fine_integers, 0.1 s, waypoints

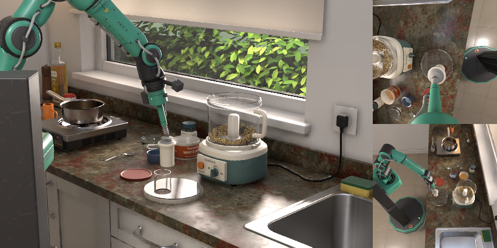R 292 -392 161, 12 -20 -97, -81 55 -21, 0. Camera -1426 -487 678, 97 3 -26, 3 -100 0
29202,-39184,16084,-14459,27537,-3718,0

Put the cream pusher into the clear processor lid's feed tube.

29327,-38159,15639,-14632,27388,-3812,0
